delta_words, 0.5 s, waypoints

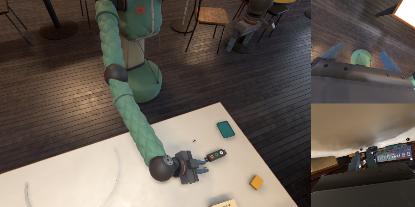R 233 686 177, 86 49 15, -17 0 99, 20. L 432 483 709, 0 100 0, -84 0 -54, 110. Camera 706, 5 82 57, 100 -6 0

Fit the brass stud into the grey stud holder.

R down 7 ccw 1 tipright 1 L left 1 up 1 tipaway 0
